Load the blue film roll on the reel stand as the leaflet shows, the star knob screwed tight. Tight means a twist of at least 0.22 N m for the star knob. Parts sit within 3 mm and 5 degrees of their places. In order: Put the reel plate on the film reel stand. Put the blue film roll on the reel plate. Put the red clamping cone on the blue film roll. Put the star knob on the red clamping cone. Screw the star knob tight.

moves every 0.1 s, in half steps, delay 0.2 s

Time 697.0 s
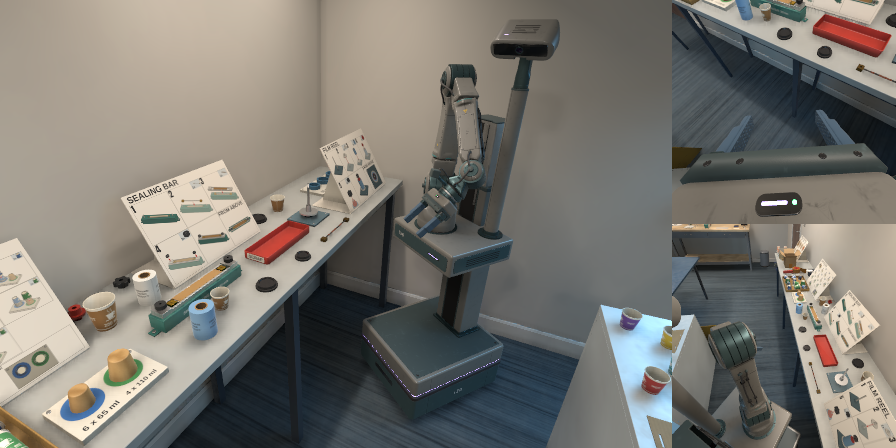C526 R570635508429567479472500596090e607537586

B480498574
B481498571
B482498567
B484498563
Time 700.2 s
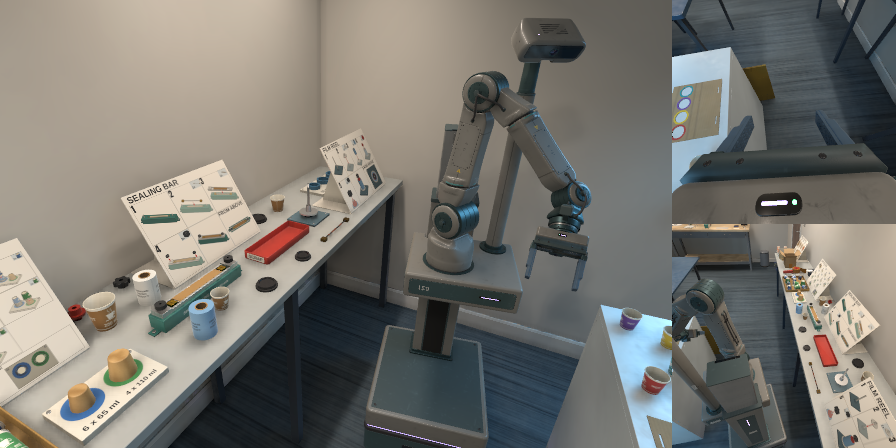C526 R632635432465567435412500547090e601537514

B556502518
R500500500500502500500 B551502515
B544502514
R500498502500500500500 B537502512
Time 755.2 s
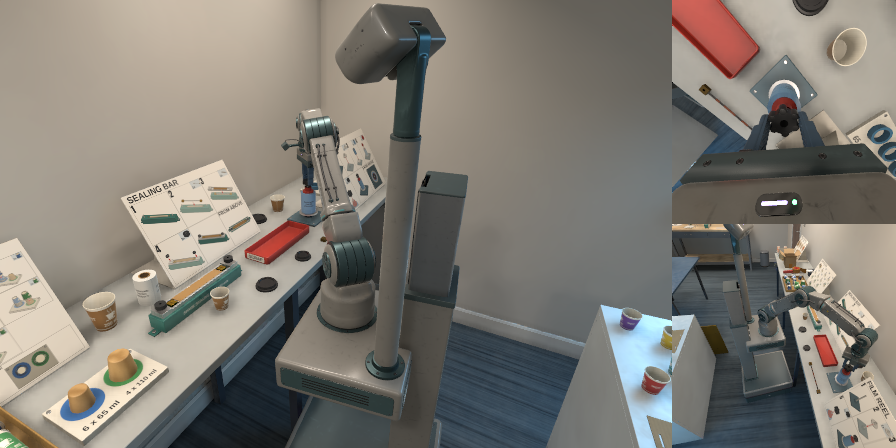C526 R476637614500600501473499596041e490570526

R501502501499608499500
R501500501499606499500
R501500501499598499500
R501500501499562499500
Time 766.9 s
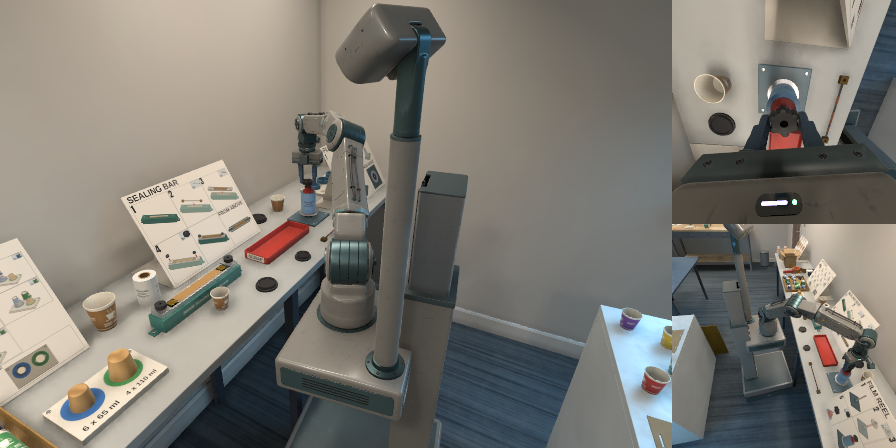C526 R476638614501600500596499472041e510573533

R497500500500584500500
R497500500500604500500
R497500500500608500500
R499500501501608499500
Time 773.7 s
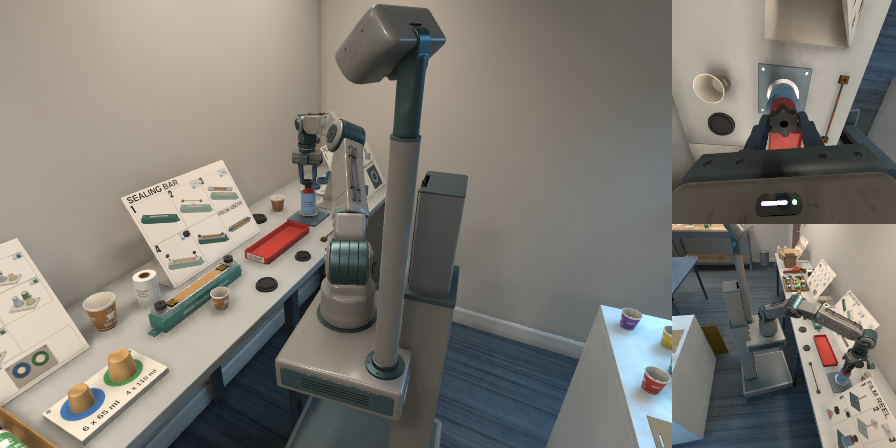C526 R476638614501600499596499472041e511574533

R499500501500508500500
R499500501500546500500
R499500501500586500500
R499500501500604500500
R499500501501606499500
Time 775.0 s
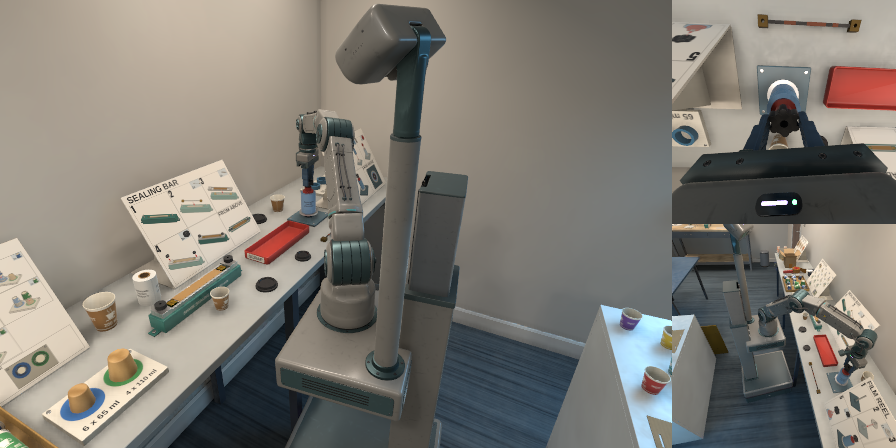C526 R476638614499600500448499414041e502570530

R499500501500610497500
R500500503500610497500
R500500503501608499500
R500500503501608499500
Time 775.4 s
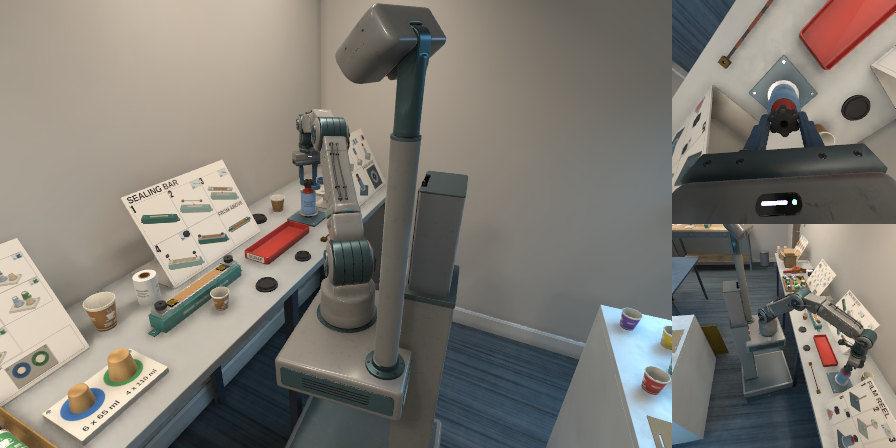C526 R476638614499600500402499478041e497570528

R500500503500608497500
R500500503500608497500
R500500503500608497500
R500500503500608497500
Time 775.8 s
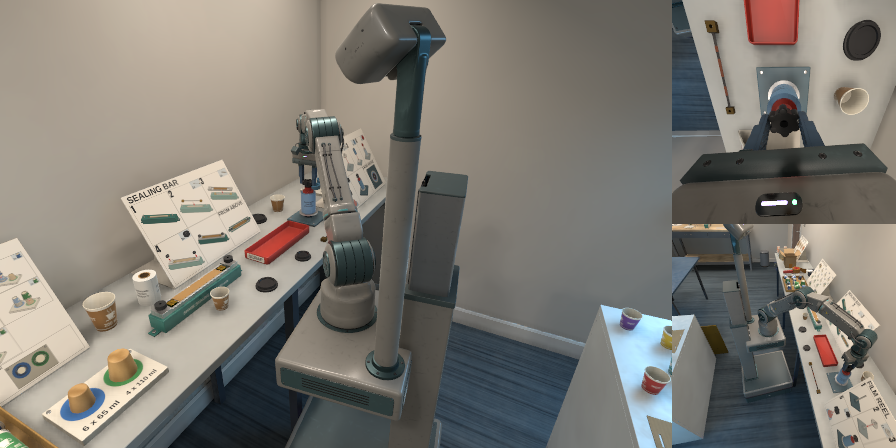C526 R476639614499600500417499555041e493570527

R500500503500608497500
R500500503500608497500e484508501
R501500501500608497500
R501500501499610499500
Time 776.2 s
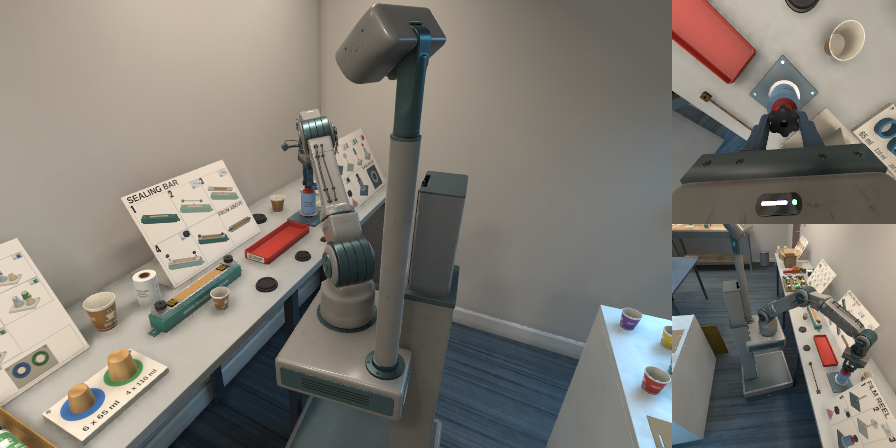C526 R476639614500600501482499598041e489570526

R501500501499610499500
R501500501499600499500
R501498501499562499500
R501498501499524499500
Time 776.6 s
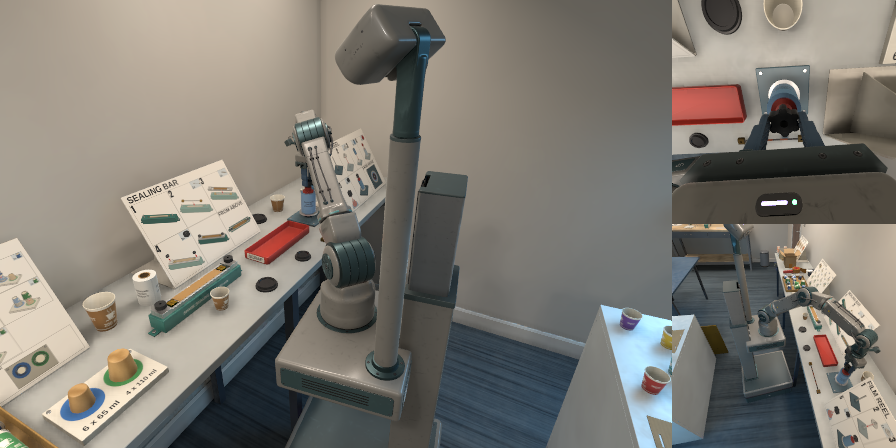C526 R476639614500600501565499576041e484571526

hold
hold
R501498501499500499515
hold
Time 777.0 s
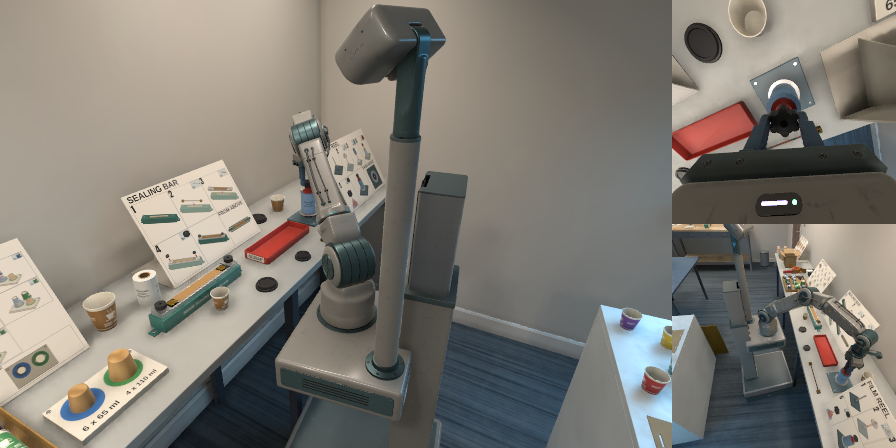C526 R476639614500600500572499569041e484572526

hold
hold
R500500500500494500500
R500502500500456500500
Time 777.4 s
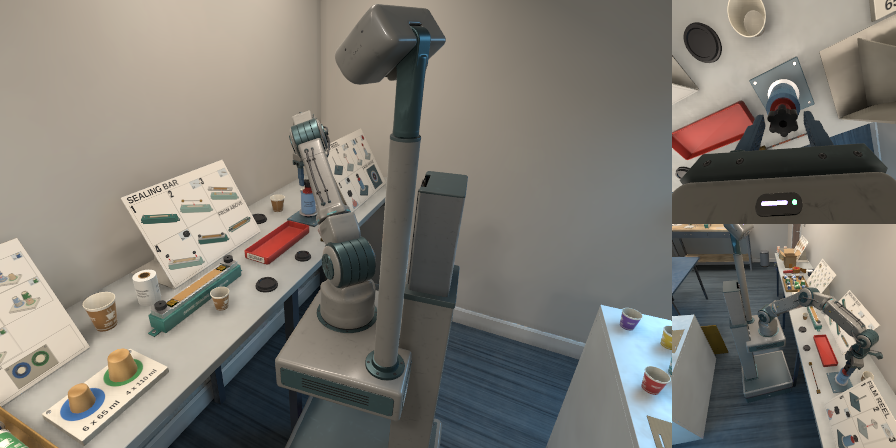C526 R476638614501600500572499569056e484572526

R500500500500414500500
R500500500499396501500
R500500500499394501500
R500500500500394500500
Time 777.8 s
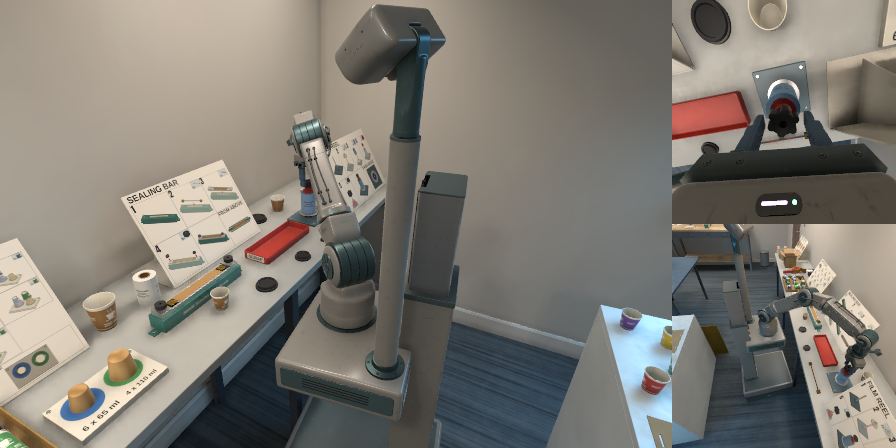C526 R476639614501600500537499593056e486572527

R499498499501394501500
R500500500499394501500
R500500500499394501500
R500500500500394500500
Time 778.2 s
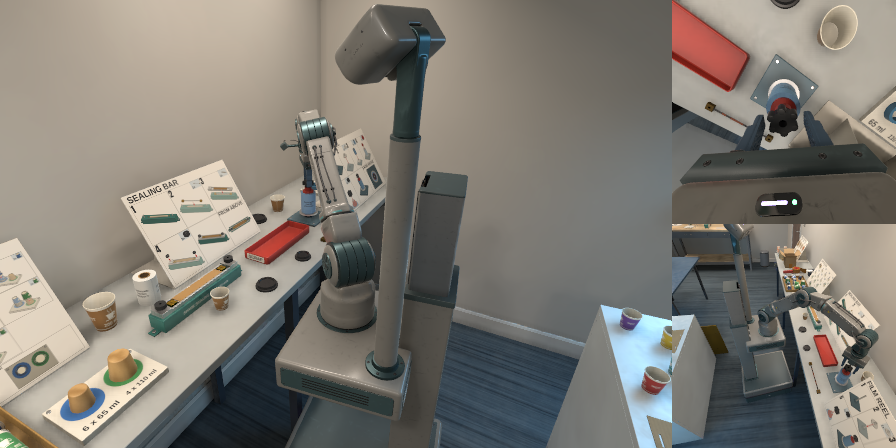C526 R476639614500600501458499591056e491570527

R500498497500394500500
R499500499499394501500
R500500500499394501500
R500500500500394500500e527498508
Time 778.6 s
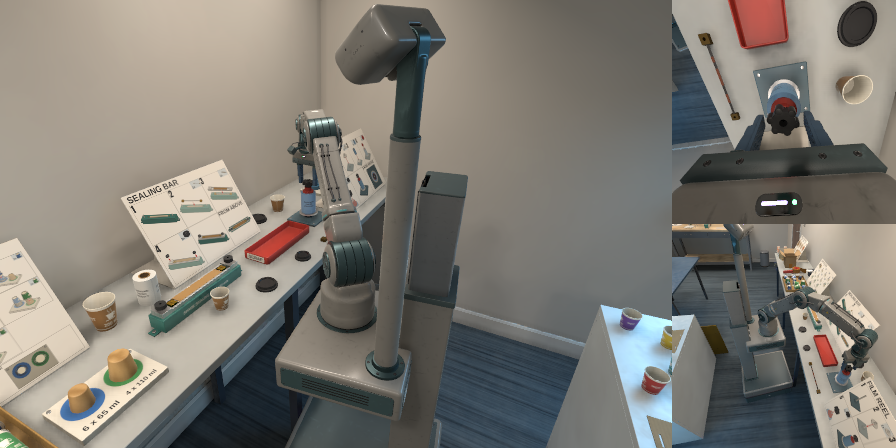C526 R476639614500600501403500523056e495570528

R500500500500394500500
R500500500499394501500
R500500500499394501500
R500500500501394501500
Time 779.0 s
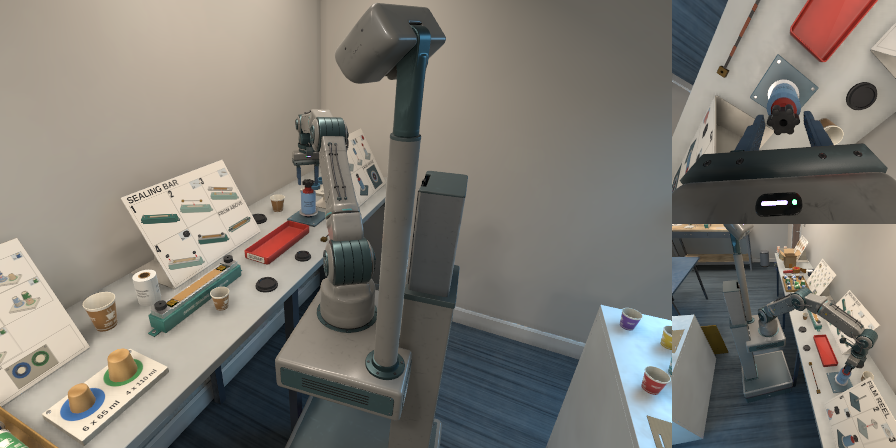C526 R476639614500600500411500455056e500570529

R500500500501394501500
R499500499500394500500
R499500499500394500500
R500500500499394501500
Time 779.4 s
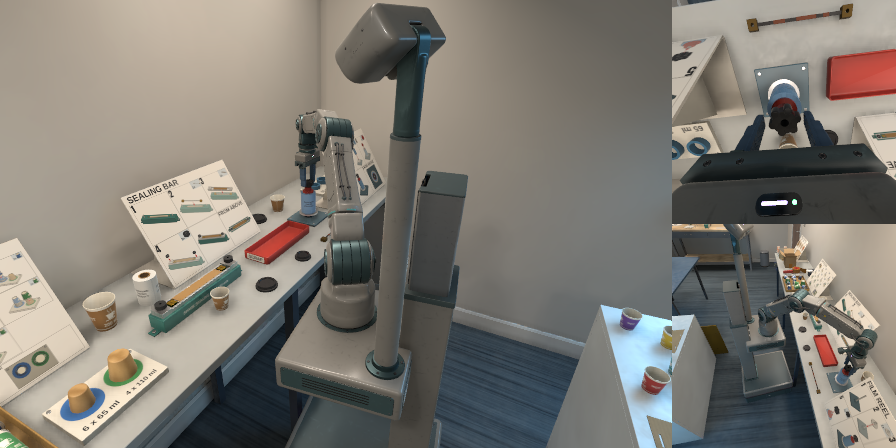C526 R476638614499600500471500404056e504571530

R500500500499394501500
R500500500500394500500
R500500500500394500500
R500500500500394500500
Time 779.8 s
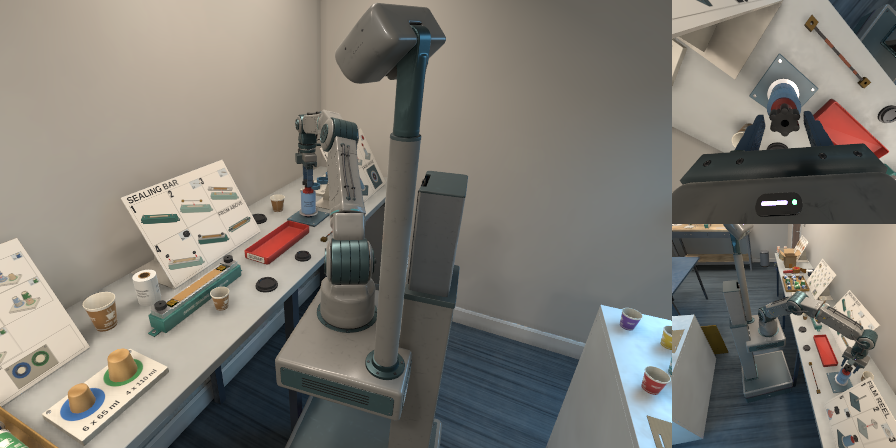C526 R476639614500600499548499413056e507572532

R500500500500400500500
R501498499500438500500
hold
R500500500499498501500
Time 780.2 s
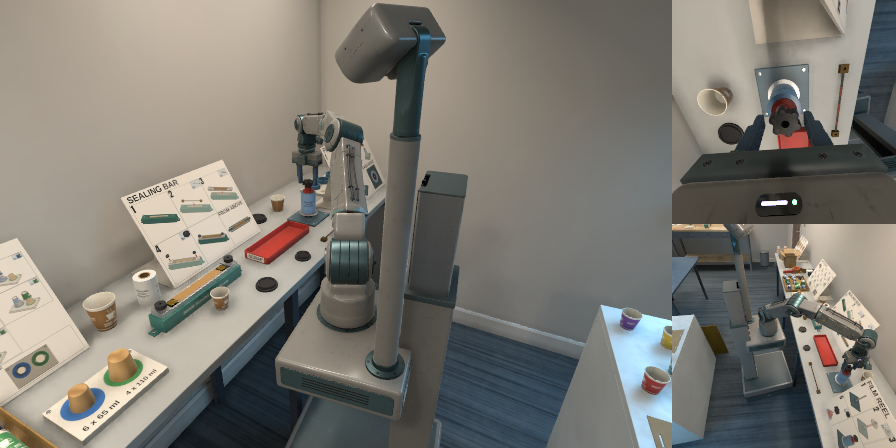C526 R476639614501600499595499469056e510573533

R500500500499500501460
R500500500500500500460
R500500500500500500460
R497500500501500501490
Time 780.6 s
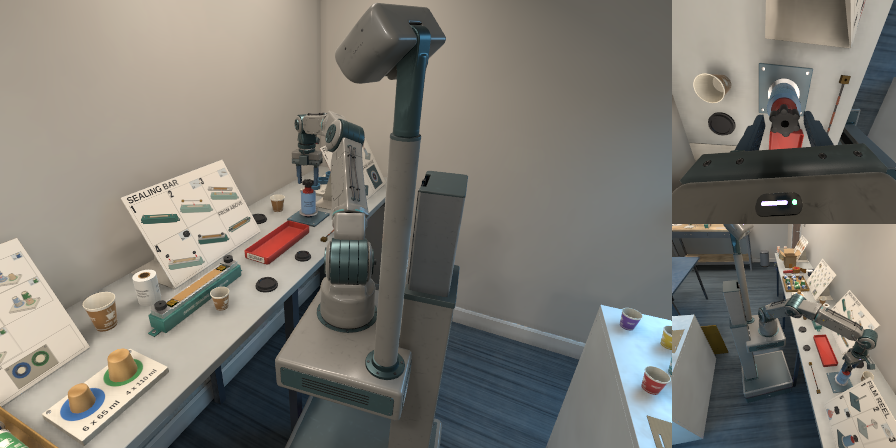C526 R476639614500600499596499472041e510574533

R497500500501508501490
R497500500500544500490e499500499
R497500500501584499500
R497500500501602499500
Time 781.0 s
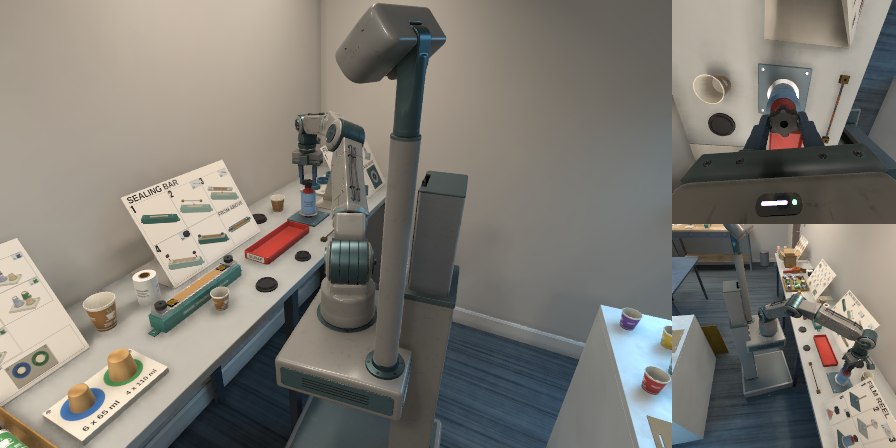C526 R476639614500600499594499466041e510573533

R497500500501606499500
R499500501501606499500
R499500501501606499500
R499500501500606497500
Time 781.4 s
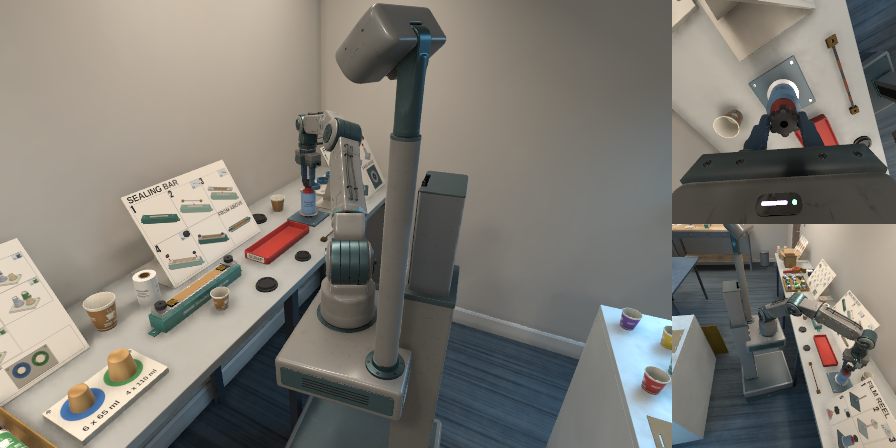C526 R477639614499600499545500411041e507572532

R499500501500606497500
R497500503500606497500
R497500503500606497500
R497500503501606499500
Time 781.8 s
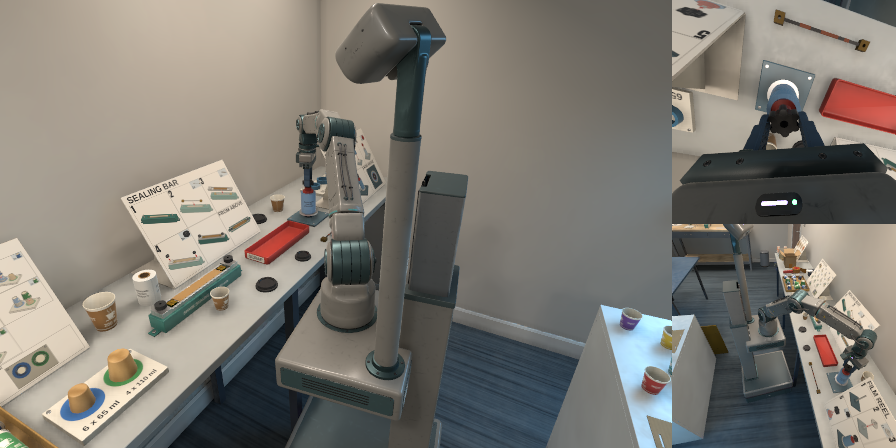C526 R476639614499600500469499405041e502570530

R497500503501606499500e487498496
R497500503501608499500
R499500504501608499500
R499500504501606499500
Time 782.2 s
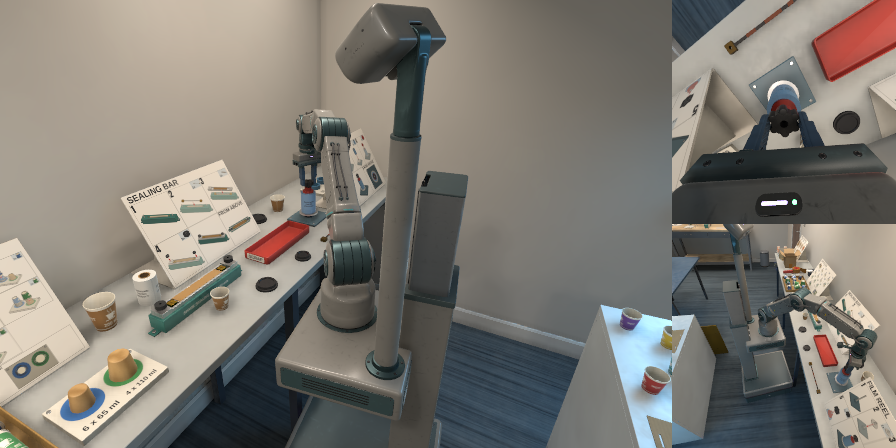C526 R476639613499600500410499456041e499570529

R500500503501606499500
R500500503500606497500
R500500503500606497500
R500500503500606497500
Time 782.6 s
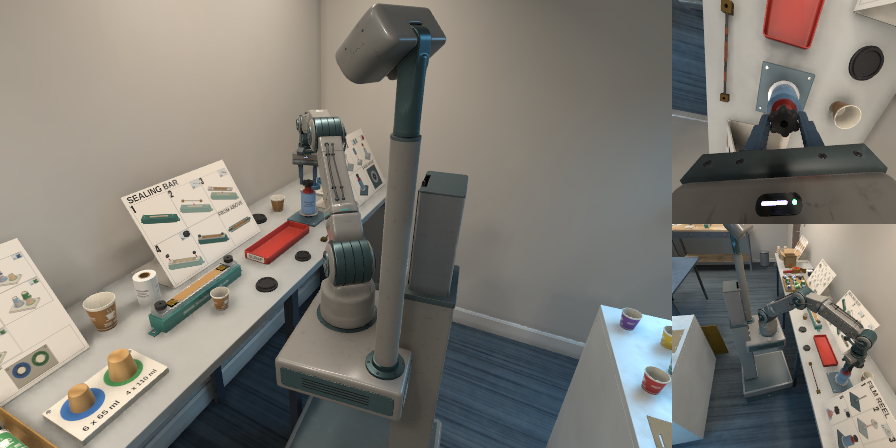C526 R476639613499600500406499533041e495569528

R500500503500606497500
R500500503500606497500
R500500503500600497500
R501500501500564497500
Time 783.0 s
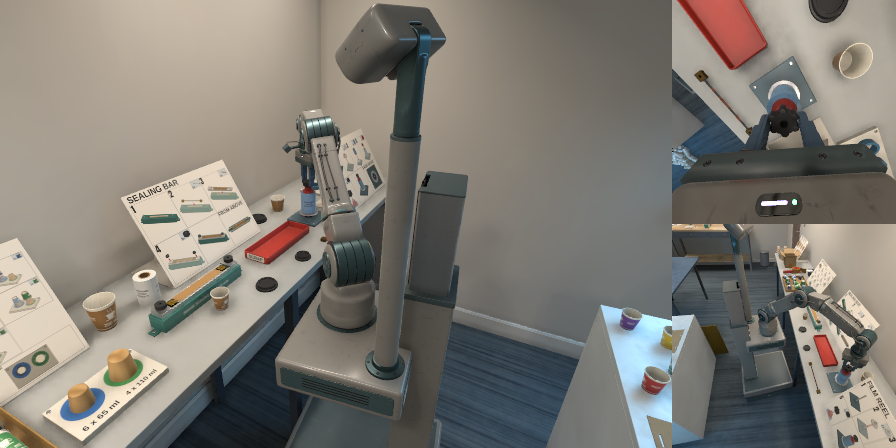C526 R476639614499600501457499590041e490570527

hold
R501500501499508499500
hold
hold
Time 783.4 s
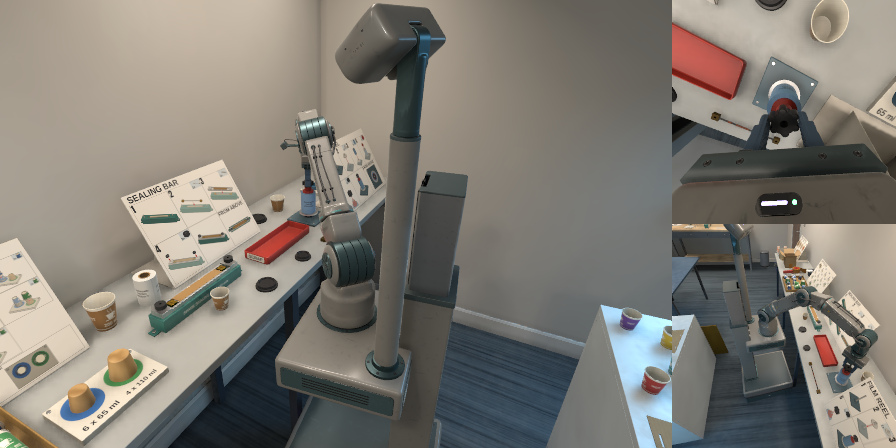C526 R476639614500600501491499600041e488570527

R501500501500504500523
hold
hold
R500500500
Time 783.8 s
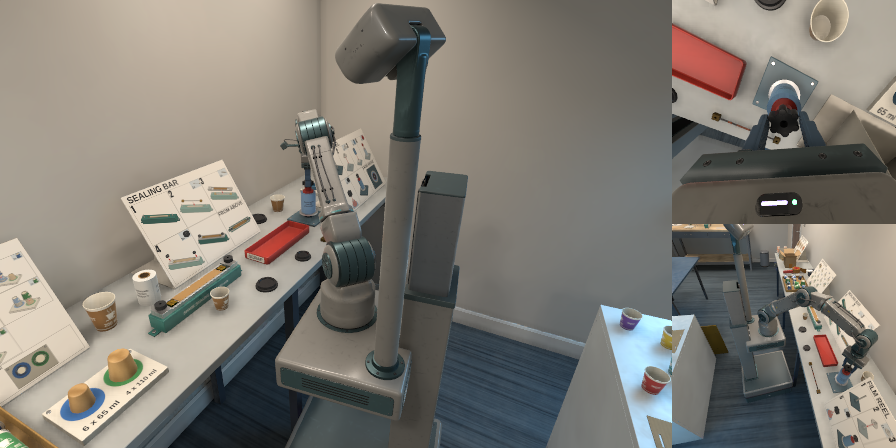C526 R476639614500600501493499600064e488570527

hold
hold
R500494500
R500484500
R500472497
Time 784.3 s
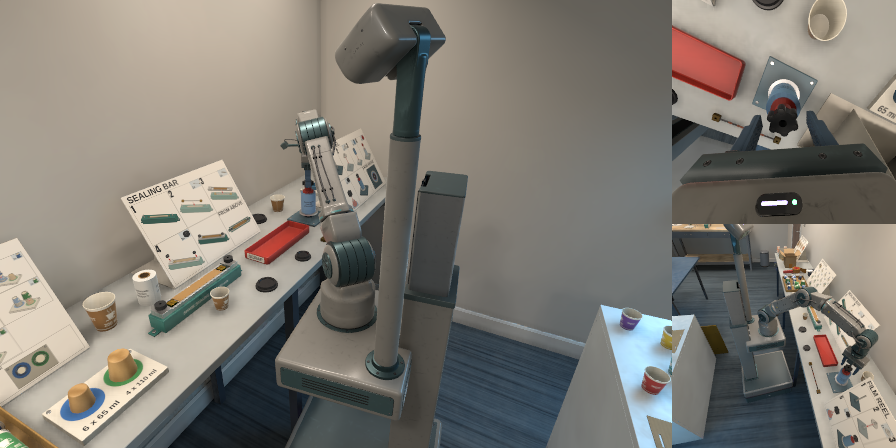C526 R476639614501600500494500600064e488571527

R502462493500500500540
R503450486500500500540
R506442475500500500532
R508438462
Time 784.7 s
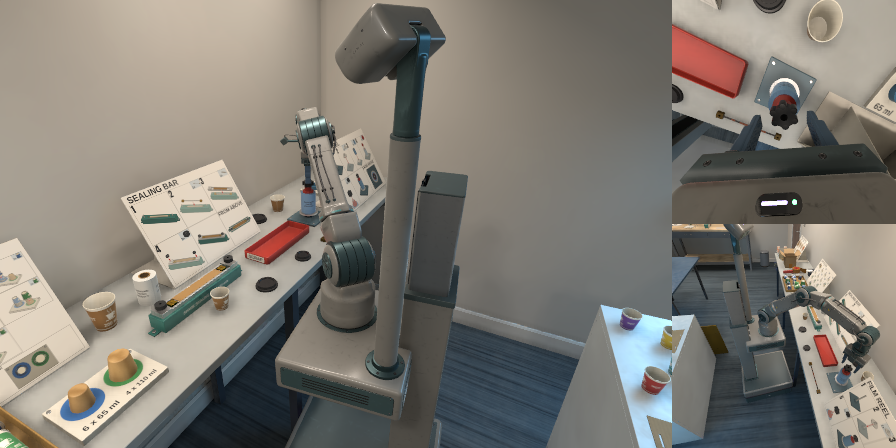C526 R476632613501600501494499600093e489568525

R511438451
R512442444
R514448439
R512458446
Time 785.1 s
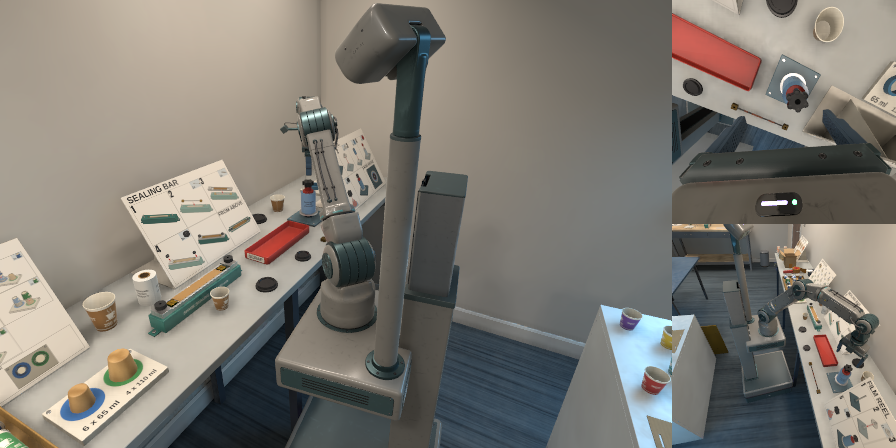C526 R478619604501600501494499600110e491558515

R509466458
R506478472
R503486483
R502494493
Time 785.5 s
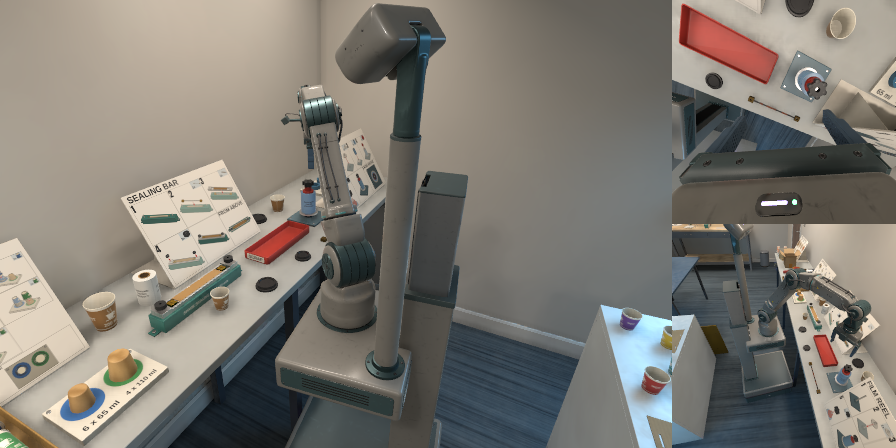C526 R481610593501600501494499600110e493552505

R501498499
hold
hold
hold
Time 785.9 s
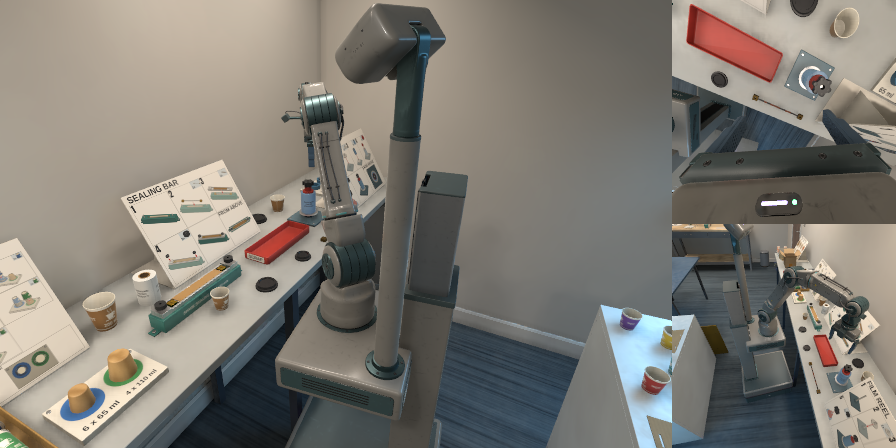C526 R481609592501600501494499600110e493551504

hold
hold
hold
hold
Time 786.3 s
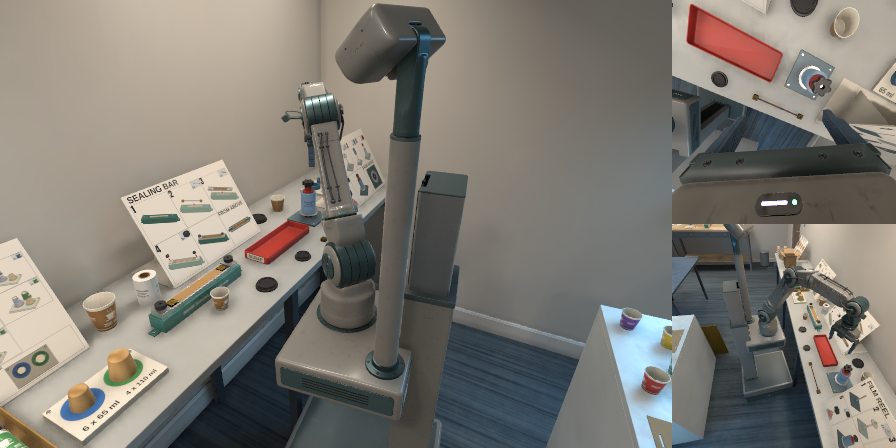C526 R481609592501600501494499600110e493551504

hold
hold
hold
hold
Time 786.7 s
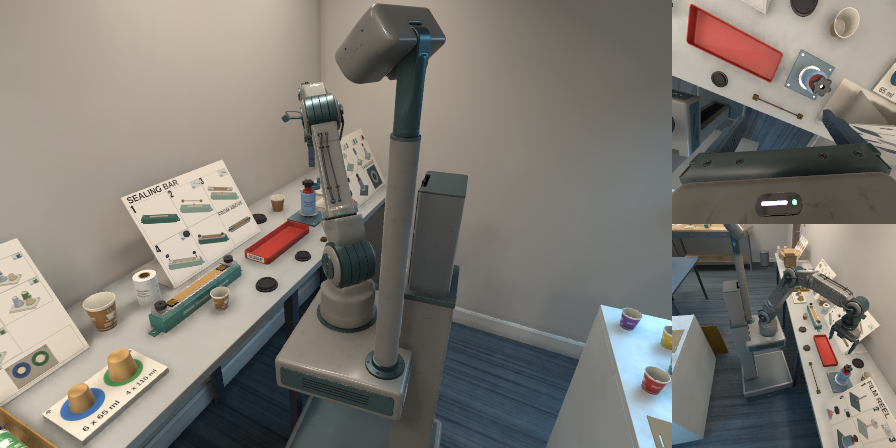C526 R481609592501600501494499600110e493551504

done
